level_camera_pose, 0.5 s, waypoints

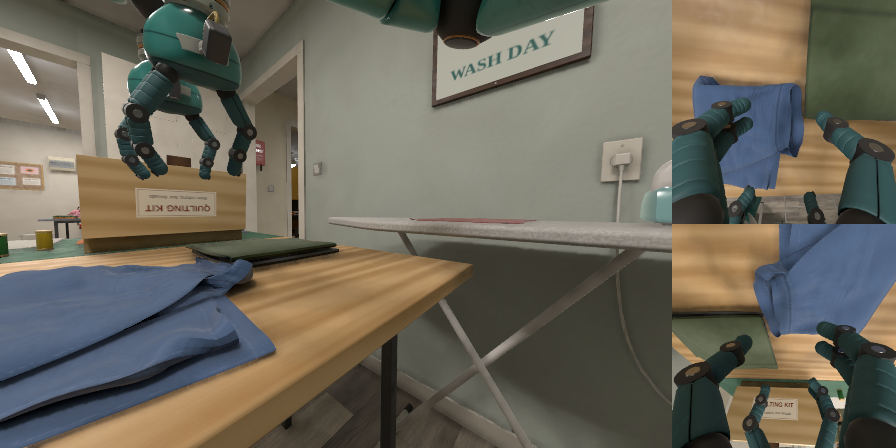R -172 -61 286, -20 94 28, -71 7 -71, 68, tips 0 -43 146, 12 42 147, -12 42 147. L -263 -67 371, -8 98 18, 69 -8 72, 68, tips 0 43 146, 12 -42 147, -12 -42 147. Base. Camera 110, 0 6 100, 100 0 0
R457485321480594528429507429068t500500500i500500500m500500500 L434483343492598518569492572068t500500500i500500500m500500500 B500500500

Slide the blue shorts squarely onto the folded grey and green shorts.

R455484320482594529429508430075t500496500i500504500m500504500 L433483341494598519569491571075t500503500i500496500m500496500
